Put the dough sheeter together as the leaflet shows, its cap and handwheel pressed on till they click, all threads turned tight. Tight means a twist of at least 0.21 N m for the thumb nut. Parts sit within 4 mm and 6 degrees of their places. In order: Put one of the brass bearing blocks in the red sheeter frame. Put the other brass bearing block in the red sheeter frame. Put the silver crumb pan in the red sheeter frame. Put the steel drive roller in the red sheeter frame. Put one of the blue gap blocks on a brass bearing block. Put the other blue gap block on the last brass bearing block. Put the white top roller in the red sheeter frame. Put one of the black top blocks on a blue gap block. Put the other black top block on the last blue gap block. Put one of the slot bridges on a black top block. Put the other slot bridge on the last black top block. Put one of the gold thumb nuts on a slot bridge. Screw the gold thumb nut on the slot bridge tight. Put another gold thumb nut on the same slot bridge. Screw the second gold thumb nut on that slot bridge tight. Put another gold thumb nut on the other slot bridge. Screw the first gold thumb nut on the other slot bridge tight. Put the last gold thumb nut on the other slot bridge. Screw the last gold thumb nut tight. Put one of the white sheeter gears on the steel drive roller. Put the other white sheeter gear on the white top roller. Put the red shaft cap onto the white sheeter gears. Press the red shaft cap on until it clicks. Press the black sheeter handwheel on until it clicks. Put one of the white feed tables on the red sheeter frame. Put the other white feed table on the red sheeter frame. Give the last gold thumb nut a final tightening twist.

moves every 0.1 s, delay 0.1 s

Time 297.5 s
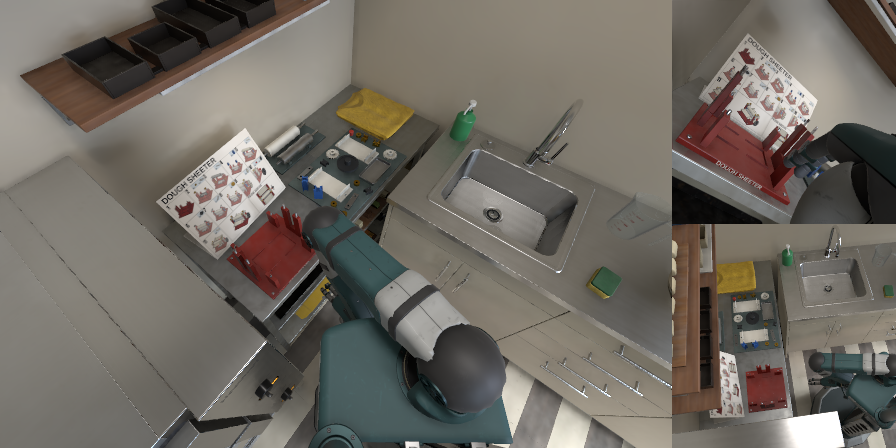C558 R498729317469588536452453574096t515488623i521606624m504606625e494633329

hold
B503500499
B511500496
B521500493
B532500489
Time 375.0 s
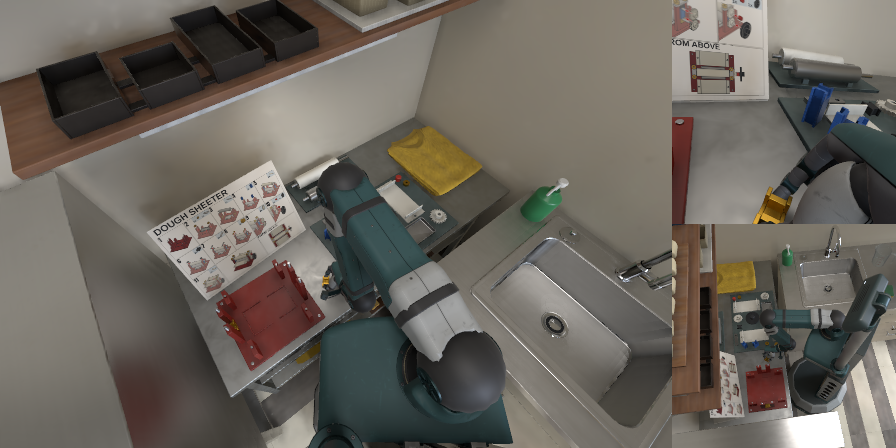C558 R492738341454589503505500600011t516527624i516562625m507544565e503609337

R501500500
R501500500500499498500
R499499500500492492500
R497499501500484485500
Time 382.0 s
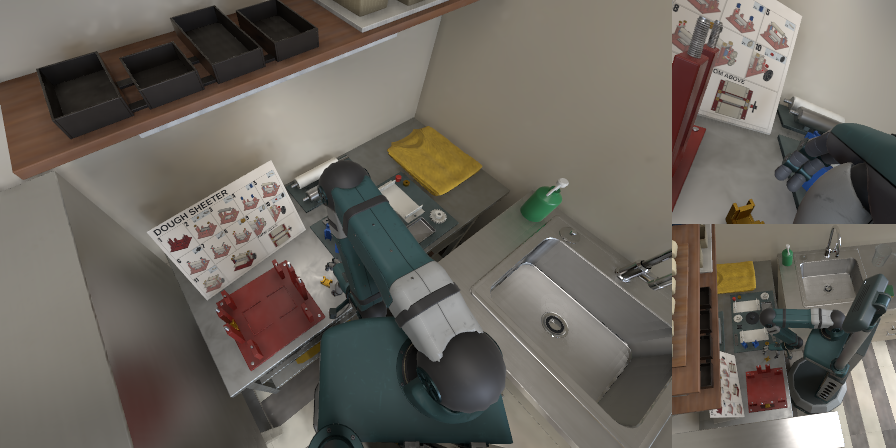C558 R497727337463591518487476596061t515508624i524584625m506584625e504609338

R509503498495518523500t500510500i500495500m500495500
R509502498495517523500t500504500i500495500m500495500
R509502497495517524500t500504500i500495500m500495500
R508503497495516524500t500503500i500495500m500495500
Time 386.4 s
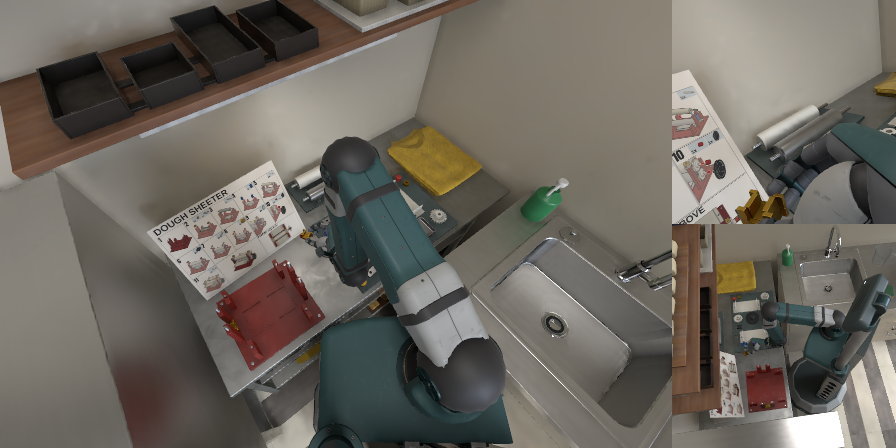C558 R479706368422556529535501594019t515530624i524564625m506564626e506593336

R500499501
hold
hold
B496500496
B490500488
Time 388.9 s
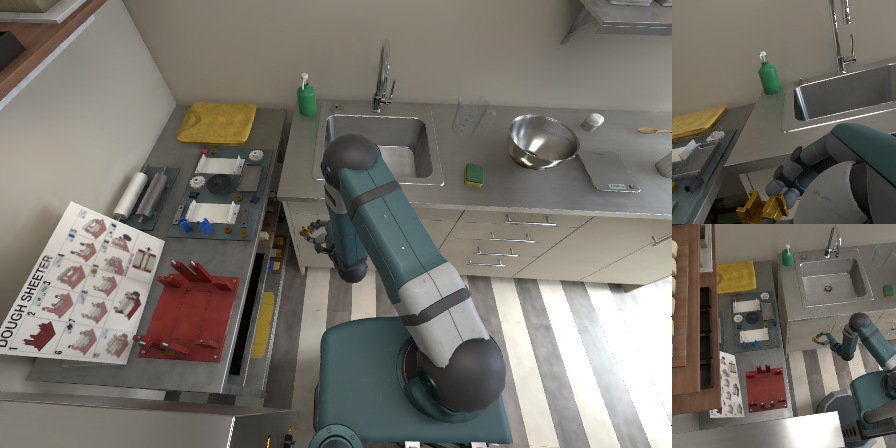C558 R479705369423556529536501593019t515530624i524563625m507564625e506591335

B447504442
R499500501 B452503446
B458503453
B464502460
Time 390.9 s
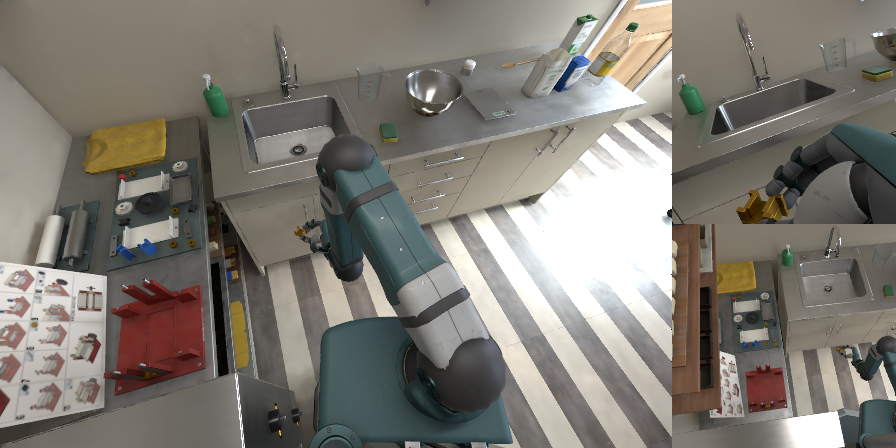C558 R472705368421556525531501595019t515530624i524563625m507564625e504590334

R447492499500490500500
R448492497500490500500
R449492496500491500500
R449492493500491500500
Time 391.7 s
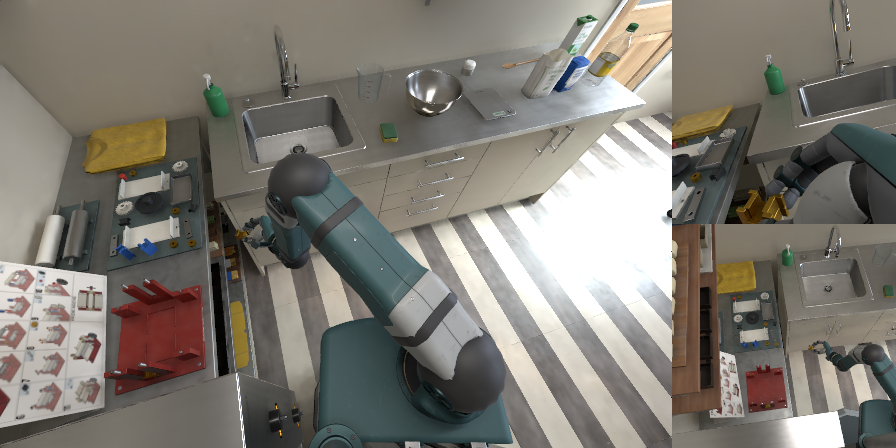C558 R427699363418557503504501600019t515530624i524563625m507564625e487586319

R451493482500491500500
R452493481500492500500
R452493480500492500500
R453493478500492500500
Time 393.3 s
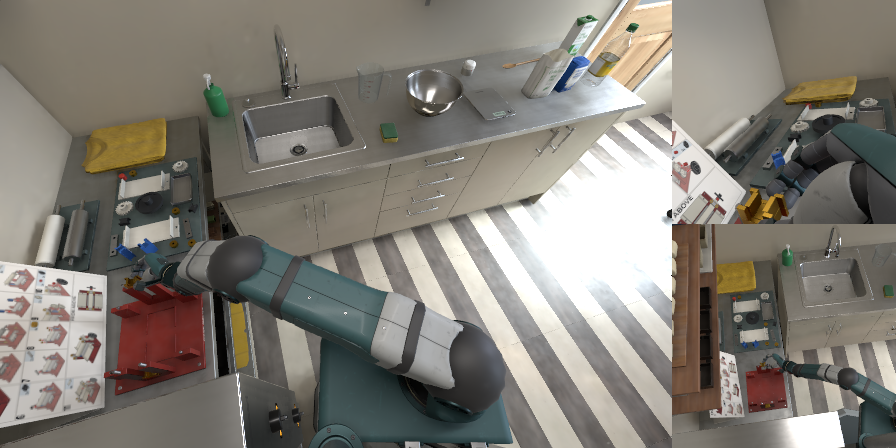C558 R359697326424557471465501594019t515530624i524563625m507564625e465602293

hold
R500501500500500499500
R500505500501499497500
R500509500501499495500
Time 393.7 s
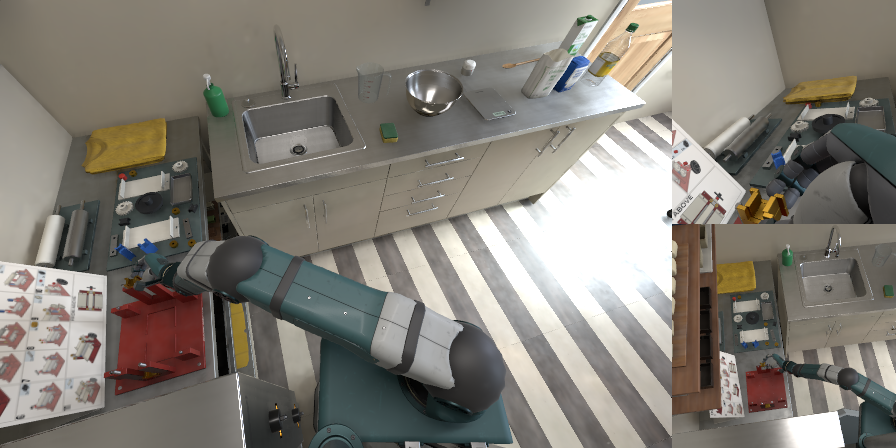C558 R359697325424558470464501593019t515530624i524563625m507564625e465603293

R500510501500499496500
R500509501
R501508500
R501507500
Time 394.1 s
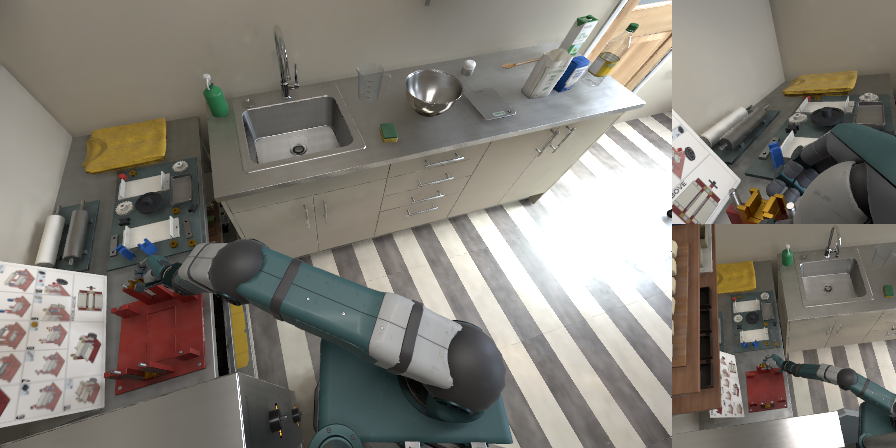C558 R359702326427562470463502593019t515530624i524563625m507564625e465605294

R501504500
hold
hold
R500509500
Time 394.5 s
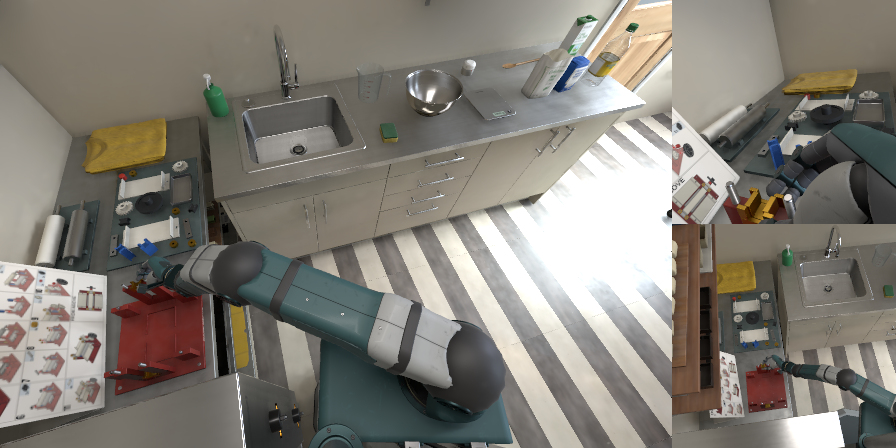C558 R359704326427562470463502593019t515530624i524563625m507564625e464607294

R500519500t502508498m499495498
R501524500
R501524501
R501523500
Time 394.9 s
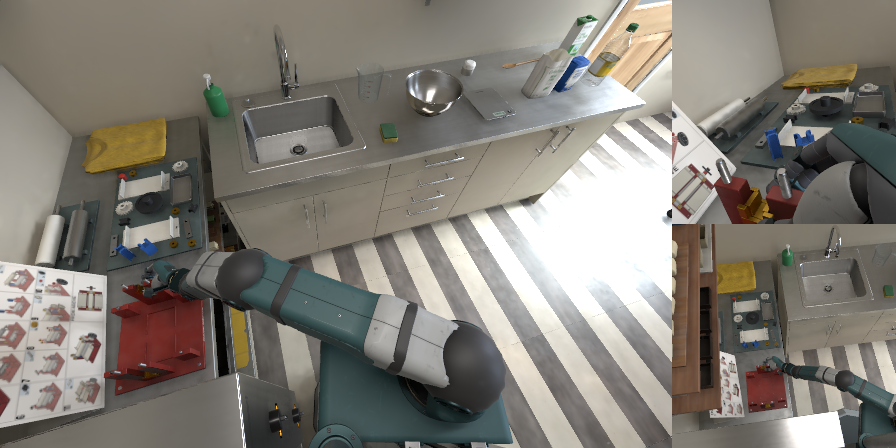C558 R359712326427562470463502593019t516530624i524563625m506564625e464614294

R501523500
R501523501
R501522501
R501517500
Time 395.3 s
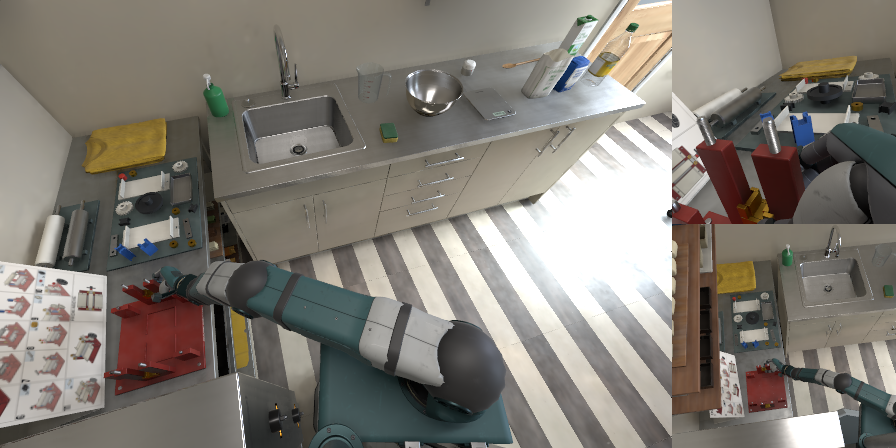C558 R359722326427562470463502593019t516530624i524563625m506564625e465625293

R501510500
R501504501
hold
hold
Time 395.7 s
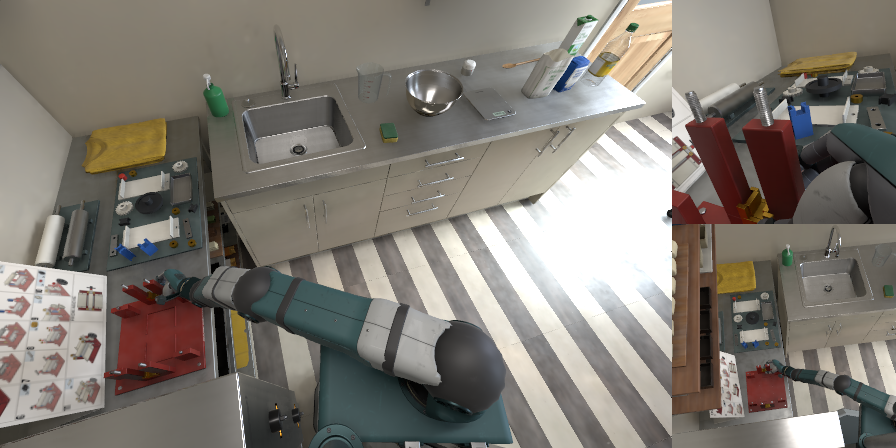C558 R359726326427562470463502593019t516530624i524563625m506564625e466631293

Rt500506498i499497499m500497499
Rt500502500i500499500m500499500
R500500500t500499500i500501500m500501500
Rt500497500i500503500m500503500
Rt500495500i500505500m500505500
Rt500494500i500507500m500506500
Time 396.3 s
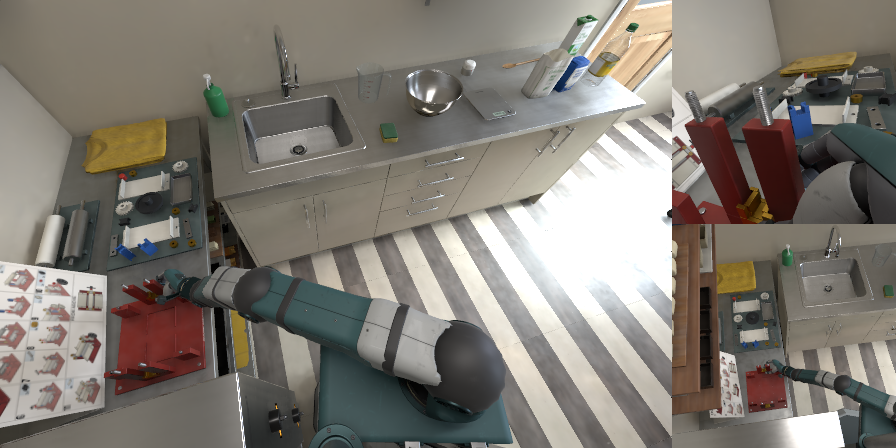C558 R359726326427562470463502593023t516528624i524565625m506565625e466631293

Rt500496500i500504500
hold
R501499500i500501501
R501495500
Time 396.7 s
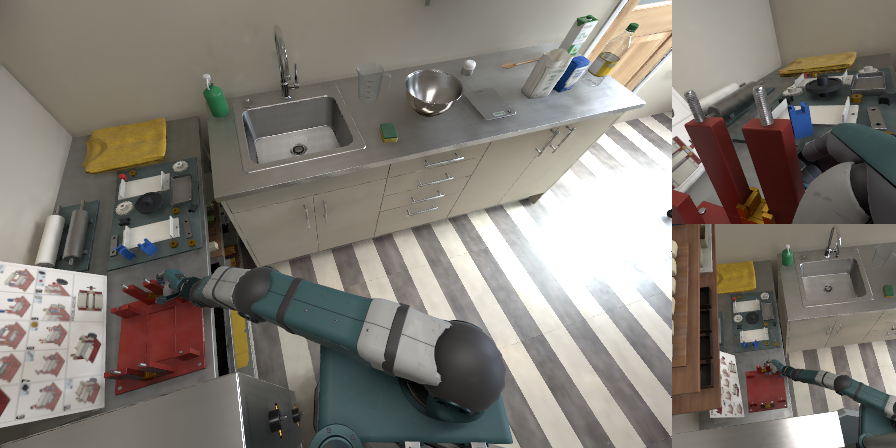C558 R359726326427562470463502593033t516523624i524570625m506571625e466631293

R500488500
R500479500
R500470500
R500466500
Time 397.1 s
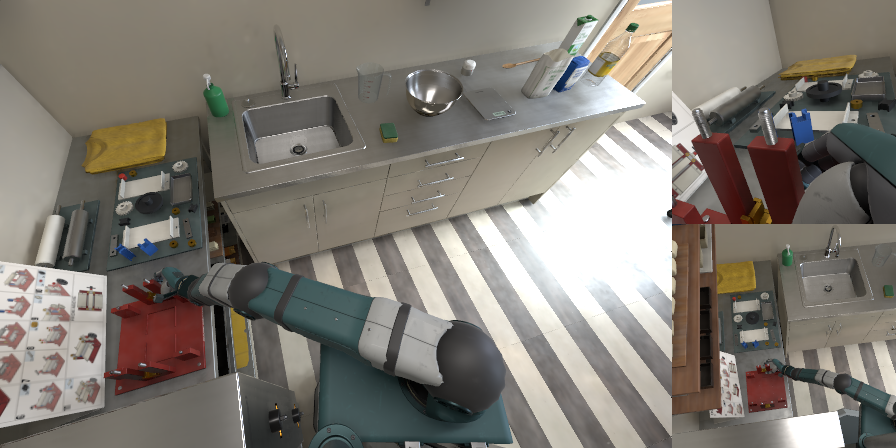C558 R359721326427561470464502593034t516522624i524571626m506571625e465625294

R500465500
R500465499
R500466499
R500466499
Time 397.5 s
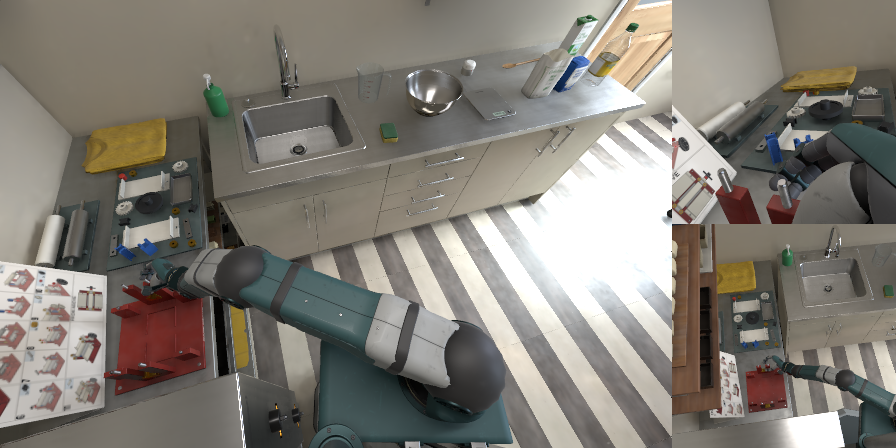C558 R359706326427561470464502593034t516522624i524571626m506571625e464610294

R500468499
R500480499
hold
hold
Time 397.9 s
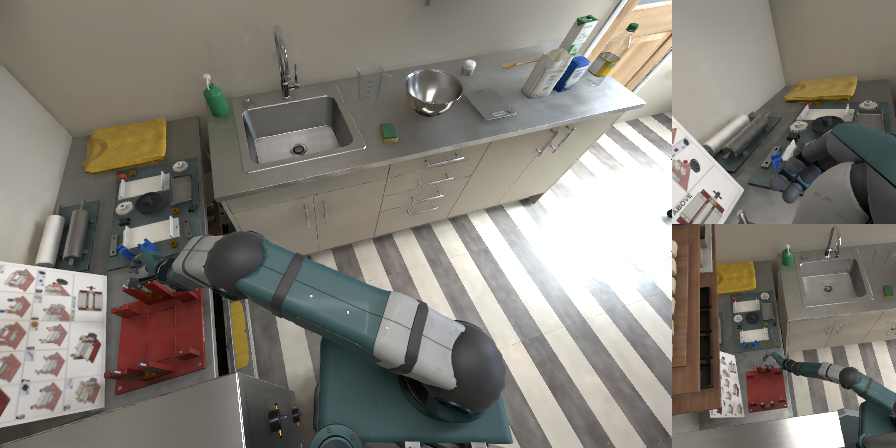C558 R359694326427561470464502593034t516522624i524571626m506571625e465599293

hold
hold
Rt499496501i499505501m500496498
Rt499486502i497516502m499483487
Rt500475501i496527500m499474469
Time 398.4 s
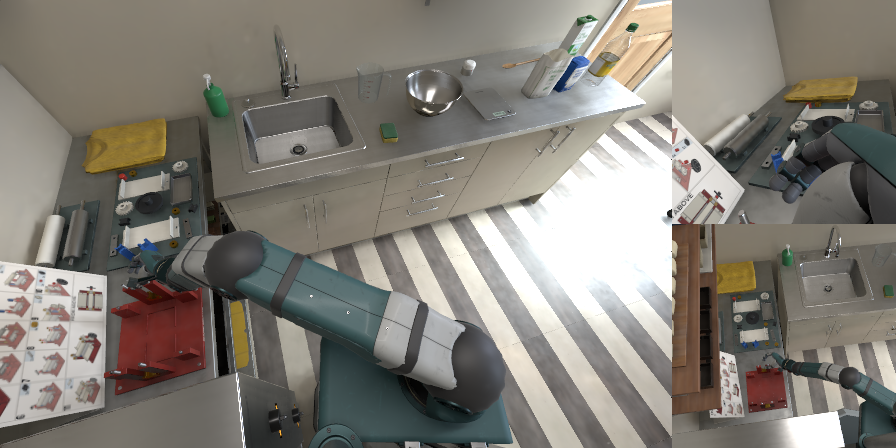C558 R359694326427562470463502593035t515521625i524573626m506570625e465599293

Rt500472498i495527497m500478461
Rt500480496i494517496m501491470
Rm501499481
Rm501500491
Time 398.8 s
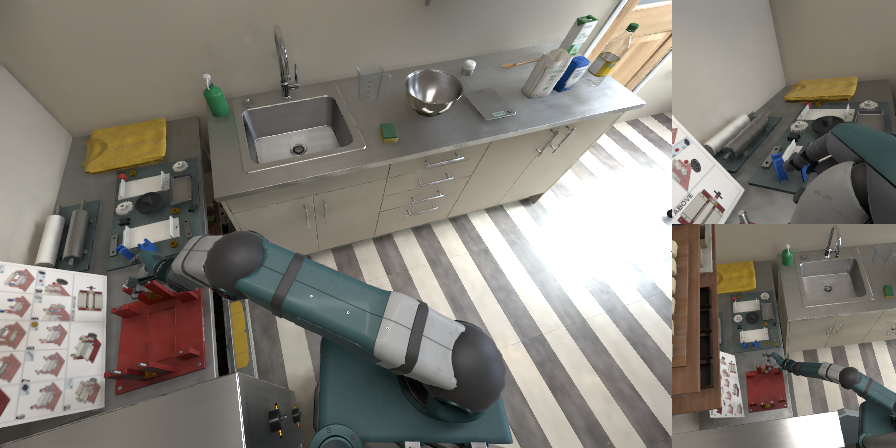C558 R359694326427562470463502593066t515492624i518604625m505543584e465599293

Rt500498500
R500499500
Rm500500499
R503499503501500500500
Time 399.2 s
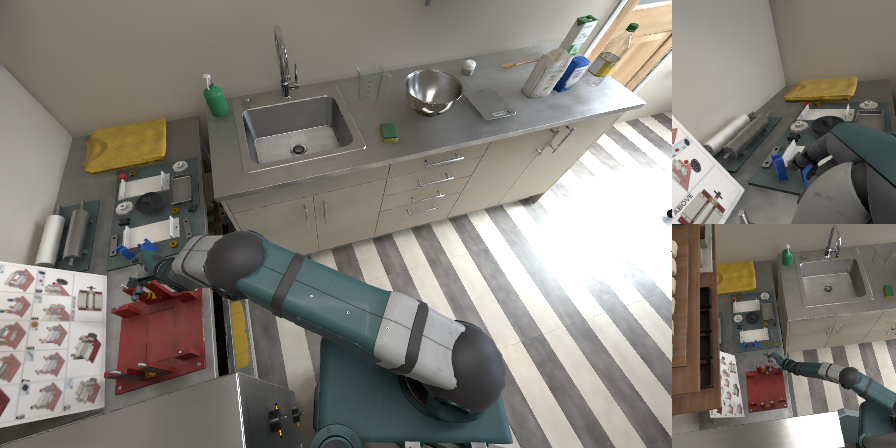C558 R359694326427562470463502593072t515488623i515605624m506543575e465599293

R516499516502501497500
R531498530503503494500
R538497536504503493500
R538497536504503492500
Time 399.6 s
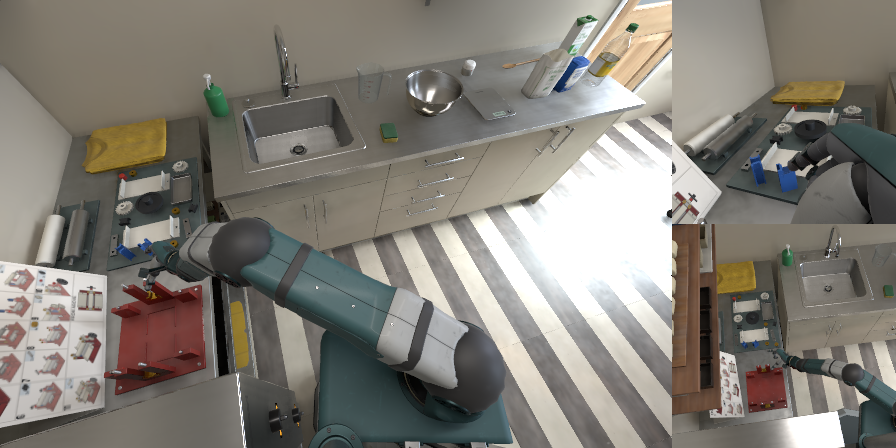C558 R368693335430567474466501594072t515488623i515605624m506543574e468595296

R538497536504503492500
R538497537504503492500
R539498537503503492500
R540498536503503492500
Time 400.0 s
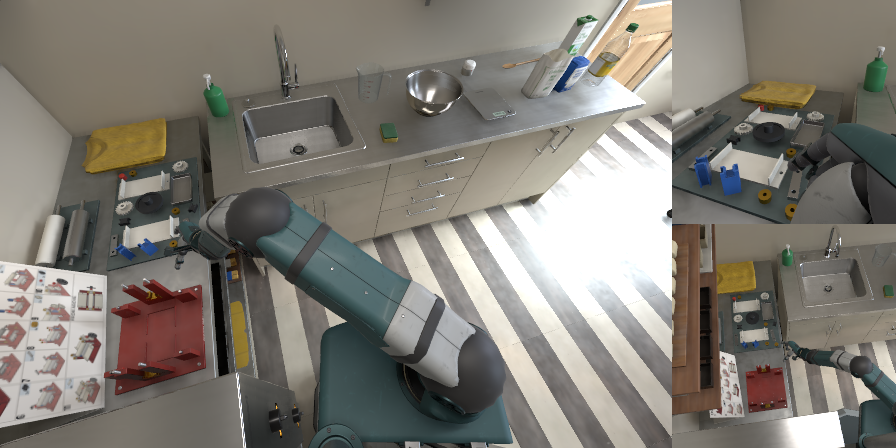C558 R385692350437576481470499595072t515488623i515606624m506543574e474587304

R542497534503503492500
R543497532502503491500
R545498531501503491500
R546498529502502491500
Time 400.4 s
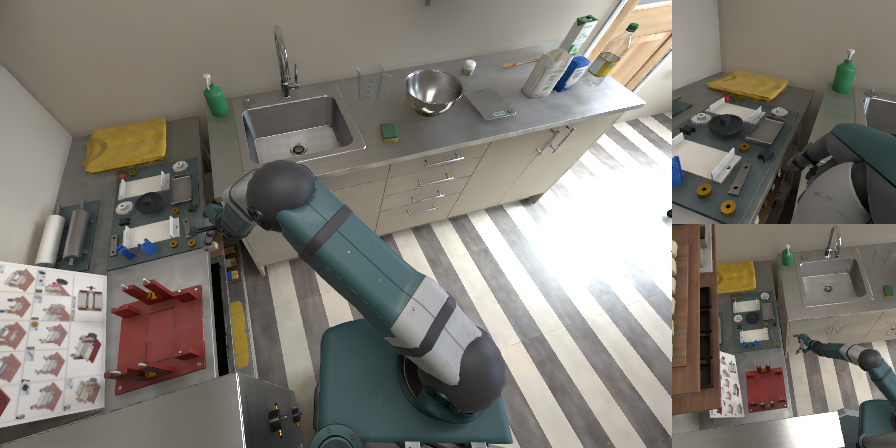C558 R403692365446583487474499597072t515488623i515606624m506543574e482581311

R546497527502502491500
R547497526501502492500
R548497525500503492500
R549498523500502491500
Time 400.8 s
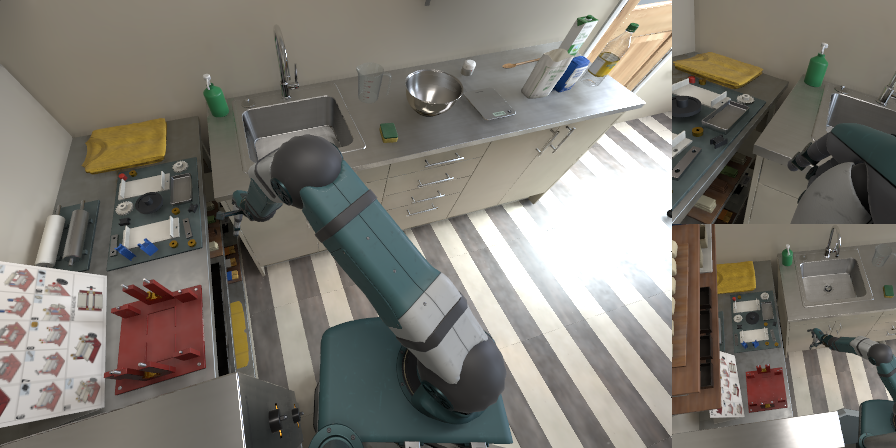C558 R424691376457590490478500597072t515488623i515606624m506543574e490575316

R550498521500502491500
R551498519499502491500
R552498517499502491500
R552497515499501492500
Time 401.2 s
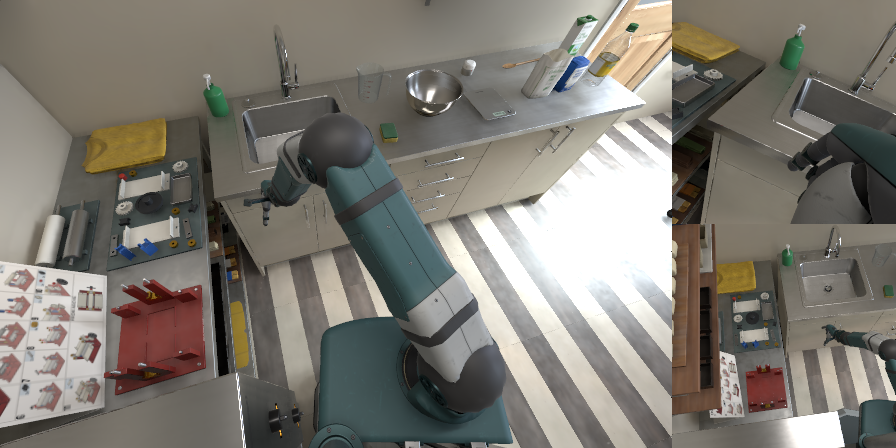C558 R445690385468594490481504598072t515488623i515606624m506543574e500570320

R553498512498501492500
R552498510497501492500
R553498508497501492500
R553497507497501492500
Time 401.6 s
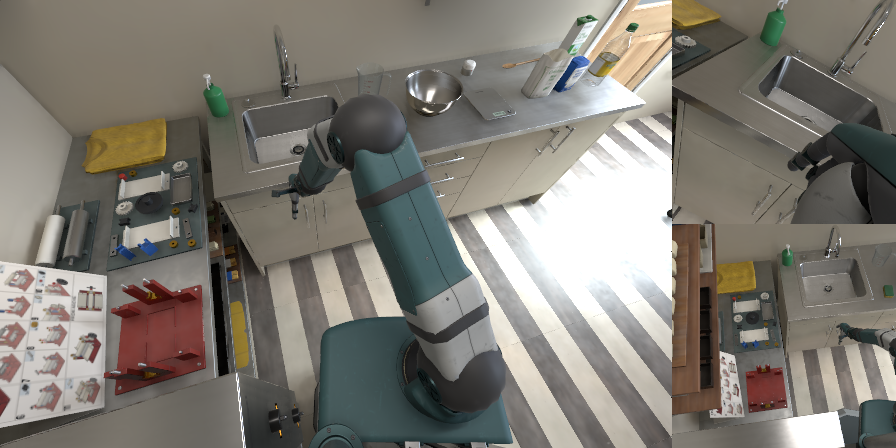C558 R468689389480597488484509598072t515488623i515606624m506543574e510565323

R554498505496501492500
R555498502496500492500
R555498499496500493500
R554498497495500493500
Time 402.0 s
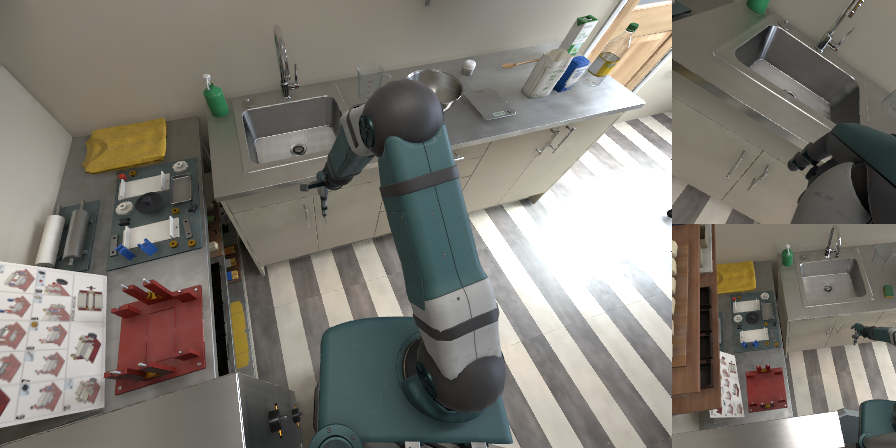C558 R491689390491598483486516598072t515488623i515606624m506543574e520561324

R554498495495500493500
R554498493495500494500
R554498493494501494500
R551499493494501495500
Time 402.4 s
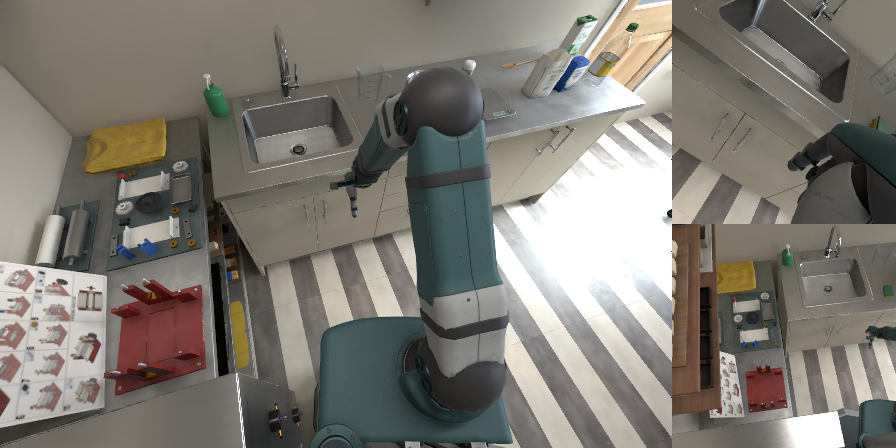C558 R515688387500597476488524596072t515488623i515606624m506543574e530557324

R532499496496500497500
R512499499
hold
hold
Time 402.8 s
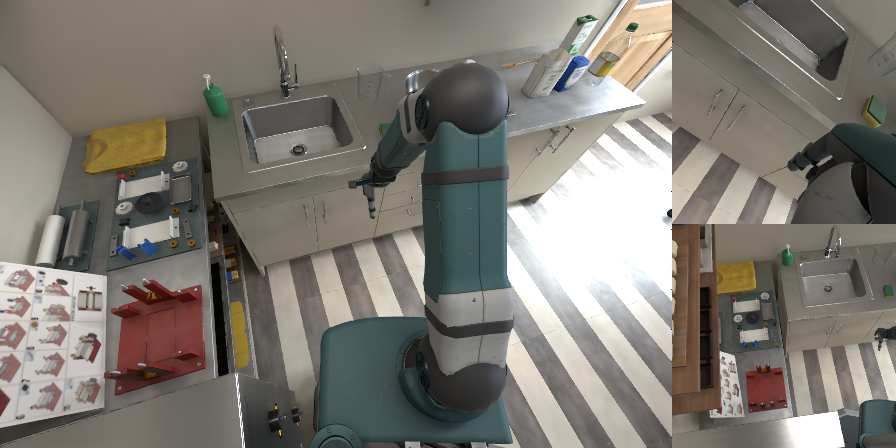C558 R525687386503596471489529595072t515488623i515606624m506543574e536556324

hold
hold
B502500502
B506500507
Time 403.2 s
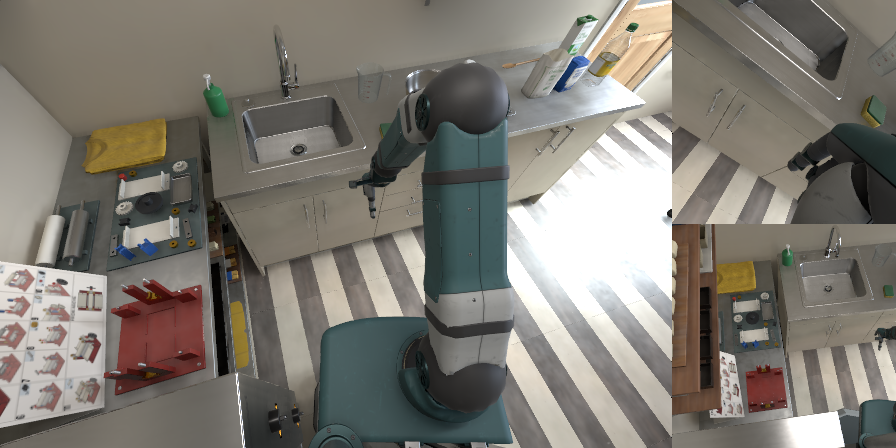C558 R526687386503596471489529595072t515488623i515606624m506543574e536556324

R500501500 B513500515
B520500523
B526501531
R499500501 B532501539
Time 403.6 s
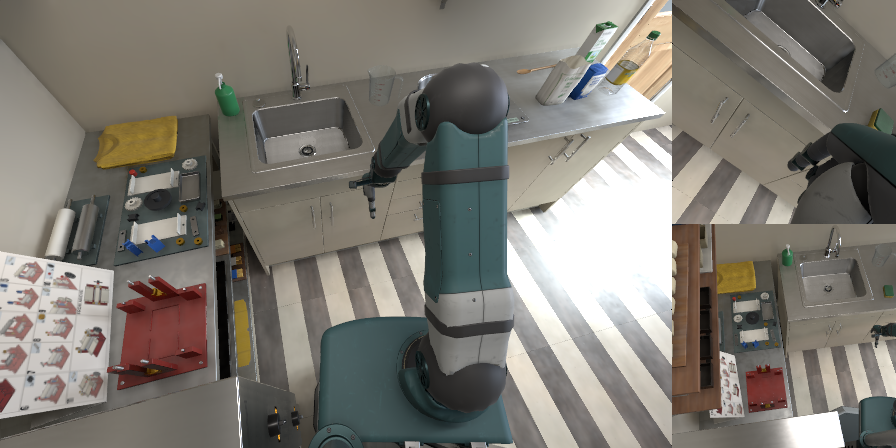C558 R526687386503596471489529595072t515488623i515606624m506543574e537556323

B539502545
B545502552
R499501502 B549503557
B553503563
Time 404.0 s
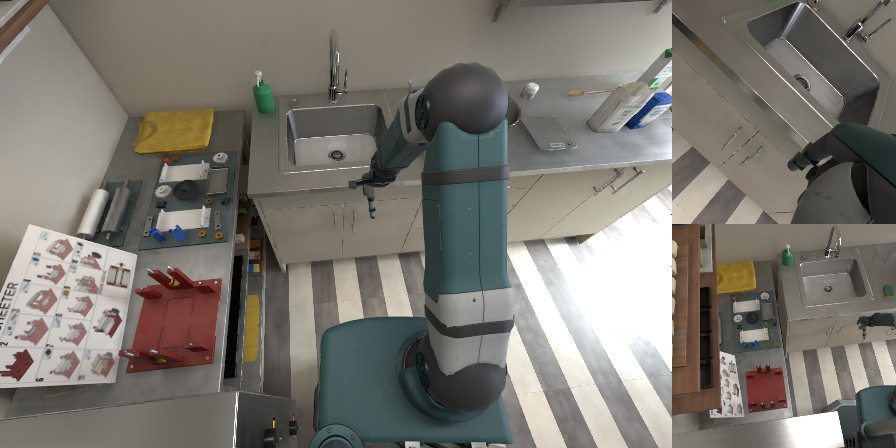C558 R525687386503596471489529595072t515488623i515606624m506543574e538556321

B558504567
B562504572
B565505576
B566505578
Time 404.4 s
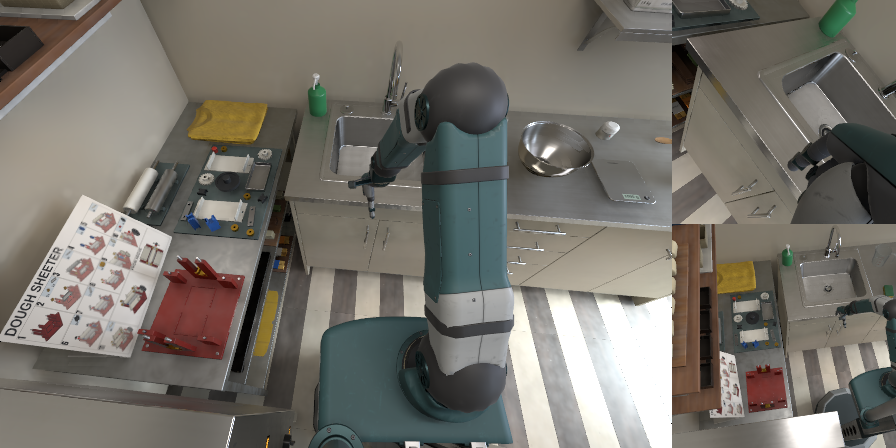C558 R525687386503596471489529595072t515488623i515606624m506543574e538556321

B568505579
R499500499 B570505581
B570506582
B569506582
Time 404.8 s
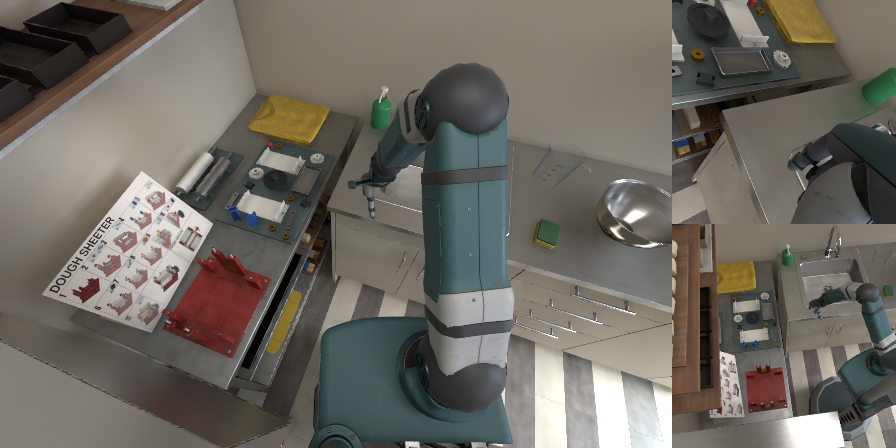C558 R525687386503596471489529595072t515488623i515606624m506543574e538556320

B568506579
B566505576
B565505574
B562505572
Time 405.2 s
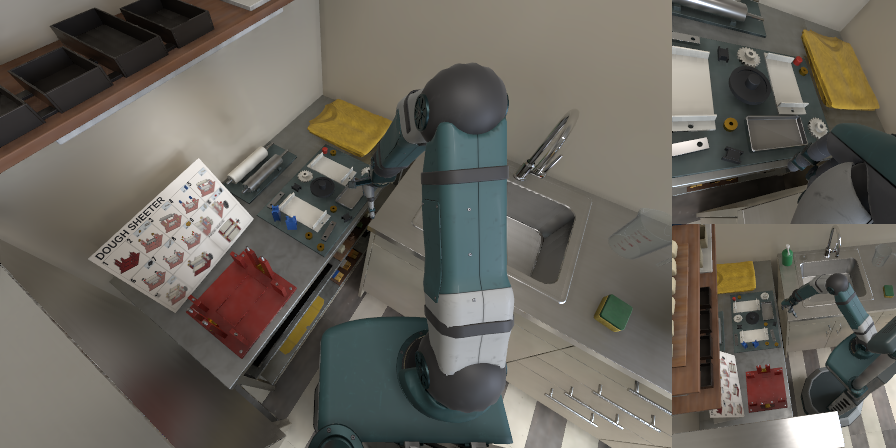C558 R525687386503596471489529595072t515488623i515606624m506543574e538556321

B558504567
B554504561
B549504557
B544503551
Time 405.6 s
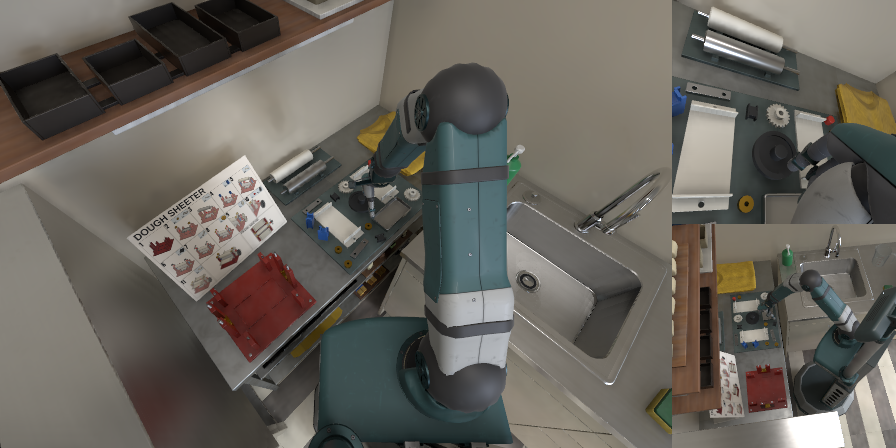C558 R525687386503596471489529595072t515488623i515606624m506543574e538556321

B538503542
R501499499 B533502536
B527502527
B520501519
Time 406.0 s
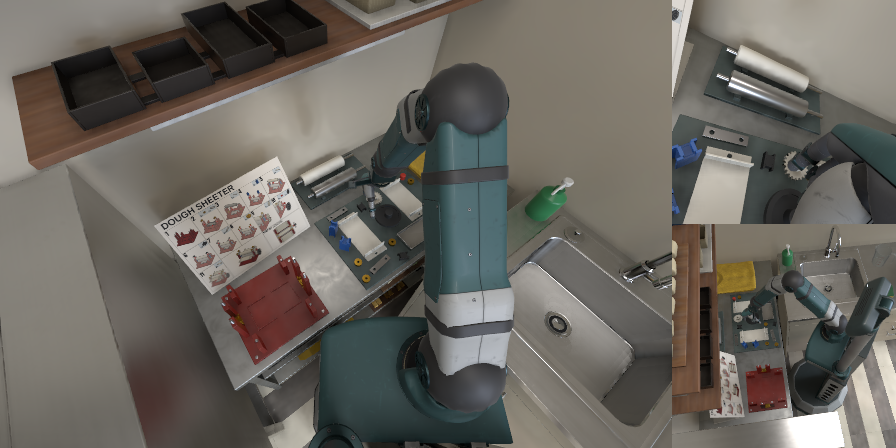C558 R526687386503596471489529595072t515488623i515606624m506543574e537556322

B513501511
R501499499 B506501505
hold
hold
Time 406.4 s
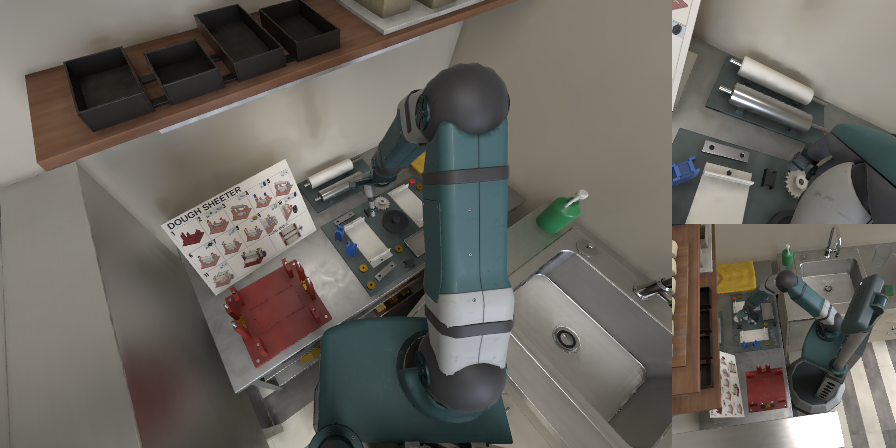C558 R526687386503596471489529595072t515488623i515606624m506543574e536556324

hold
hold
hold
hold
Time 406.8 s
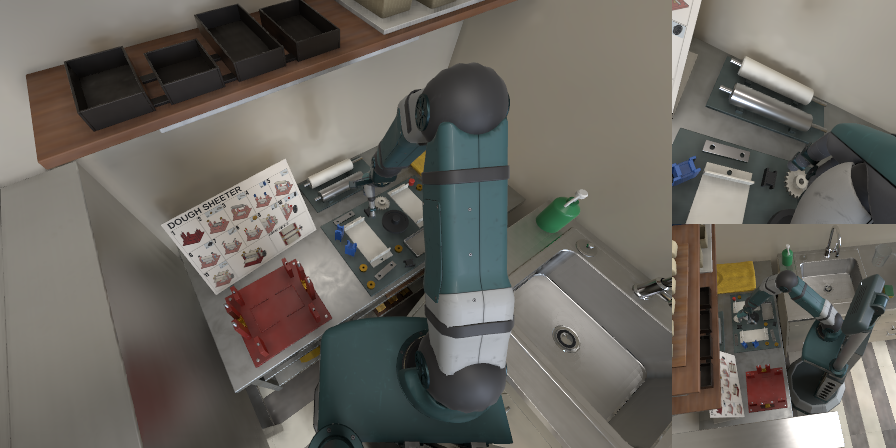C558 R526687386503596471489529595072t515488623i515606624m506543574e537556324

hold
hold
R502501500500502501500t500504501i500499500 B500500500
R513506499498512503500t500507502i500498501
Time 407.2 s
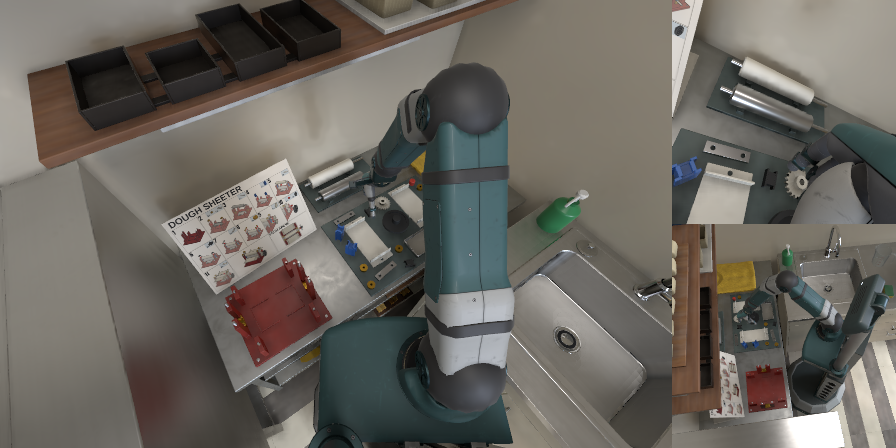C558 R526687386503596471490529595072t515488623i515605624m506543574e536556324

R524511498496523506500t500511503i500492503m500500498
R530513498496529507500t500503501i500494502m500501500
R531513498496530507500t500504501i500492502m500500499
R531514497497529506500t500500499i500499499m500500501
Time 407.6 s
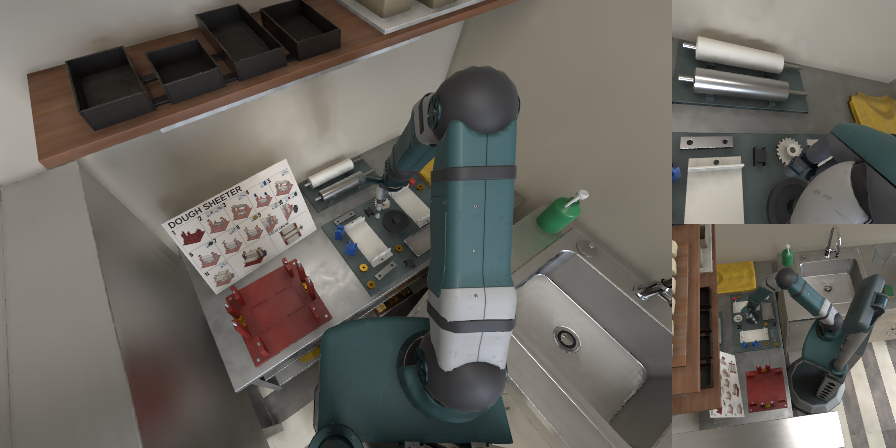C558 R535692385484594468520534592060t515496625i515598626m506544573e541558326

R531514497497529506500t500507499i499493499
R531514495497529506500t500507499i500492499
R530514494497529506500t500508499i500490499
R530514493497529506500t500509500i500496500
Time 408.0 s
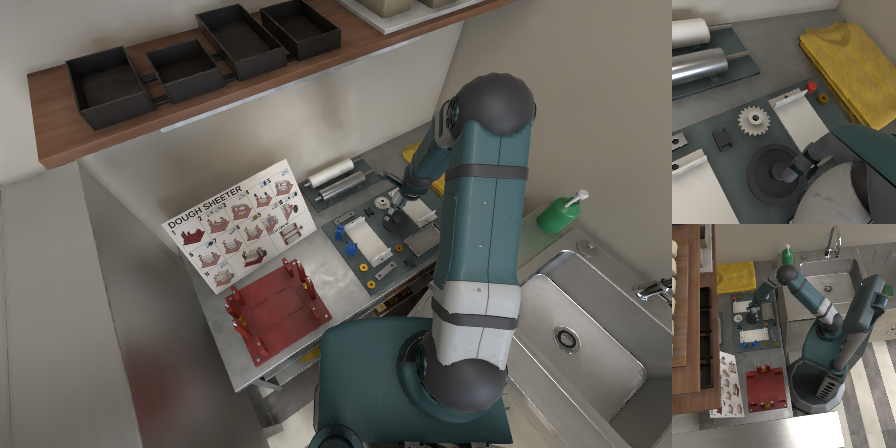C558 R547698383463590476554542573048t515503625i515589625m506544574e549562329

R530514493497530506500t500508500i500495500
R530514492497530505500t500509500i500494500
R529514491497529505500t500508500i500490500
R529514490497529505500t500499500i500498500
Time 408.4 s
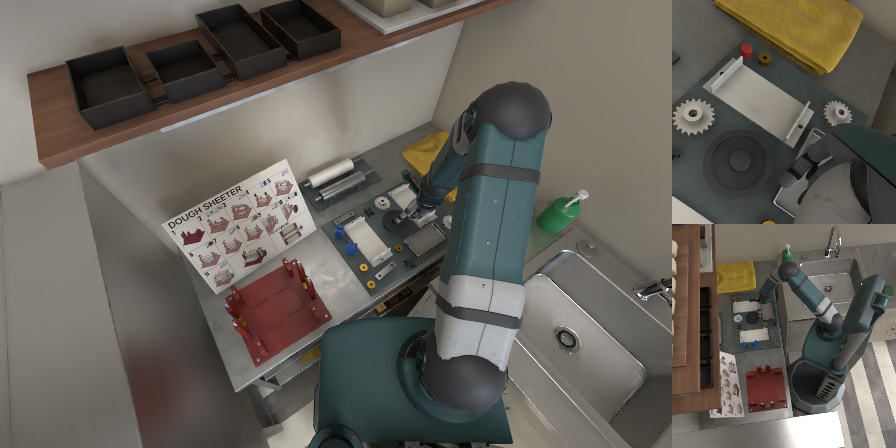C558 R559704381448585492576550541034t515514625i515581625m506544574e557566331

R528515489497530505500t500503500i500495500m500500499
R527514488498530504500t500508500i500495500m500500501
R527514488498530504500t500511500i500489500m500500501
R526514487497530504500t500501500i500499500
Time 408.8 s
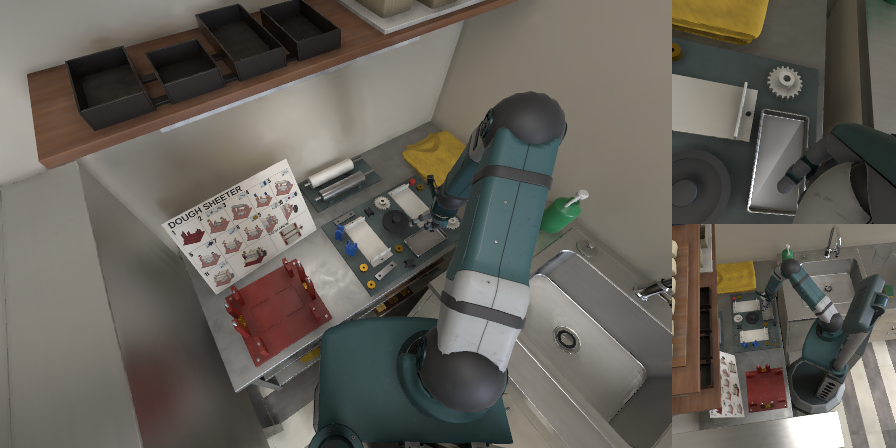C558 R570710377443581514582557502024t515520625i515574625m506544574e564570332

R525515486497529504500t500504499i500494499m500500498
R525515486497530503500t500504500i500495500m500500499
R524514486497530503500i500496500
R524514486497530503500t500504500i500496500m500500501
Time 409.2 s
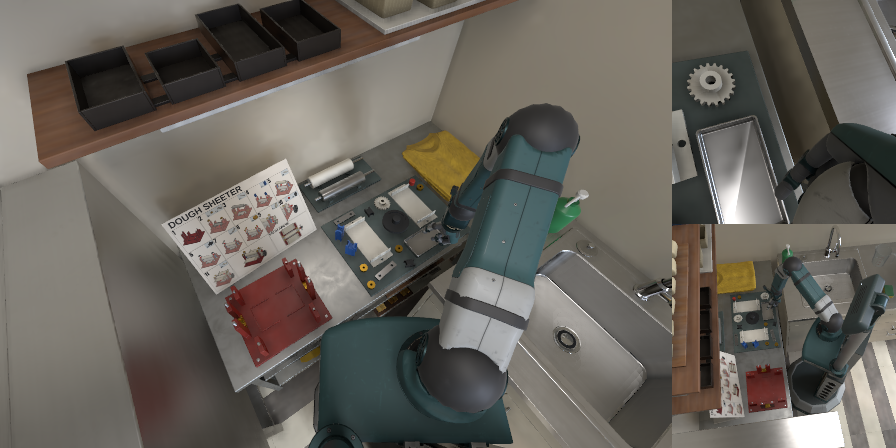C558 R581716372450579535571561464016t515525624i515567625m506543573e572575332

R524514485497530503500t500505500i500495500
R523514485497530502500t500505500
R521514486497528502500t500505500i500496500
R513508492498517501500t500504499i500496499
